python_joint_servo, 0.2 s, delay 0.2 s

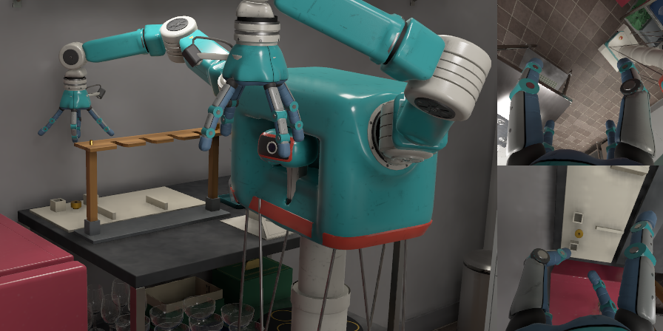R joints 67 113 -92 68 117 -77 -97, 259 -759 209, -1 0 -100, 45 89 0, 40, tips 0 -27 123, 92 0 112, 0 26 123, -92 0 112. L joints 104 80 -70 84 -69 114 -58, 435 398 436, 0 0 -100, 0 -100 0, 126, tips 0 73 123, 73 0 123, 0 -73 123, -73 0 123. Torso joints 515. Base. Camera 1017 1315 656, -52 -82 -23, -85 53 3
right.servo_j([1.169, 1.966, -1.603, 1.192, 2.044, -1.345, -1.698])
right.gripper.move(0.040)
right.move_thumb(0.000, -0.027, 0.123)
right.move_index(0.092, 0.000, 0.112)
right.move_middle(0.000, 0.026, 0.123)
right.move_ring(-0.092, 0.000, 0.112)
left.servo_j([1.817, 1.396, -1.220, 1.472, -1.201, 1.996, -1.006])
left.gripper.move(0.126)
left.move_thumb(0.000, 0.073, 0.123)
left.move_index(0.073, 0.000, 0.123)
left.move_middle(0.000, -0.073, 0.123)
left.move_ring(-0.073, 0.000, 0.123)
torso.move(0.515)
base.move(0.000, 0.000, 0.000)

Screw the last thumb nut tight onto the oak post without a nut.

right.servo_j([0.986, 1.816, -1.723, 1.117, 2.222, -1.073, -1.786])
right.move_index(0.096, 0.000, 0.108)
right.move_middle(0.000, 0.027, 0.123)
right.move_ring(-0.096, 0.000, 0.108)
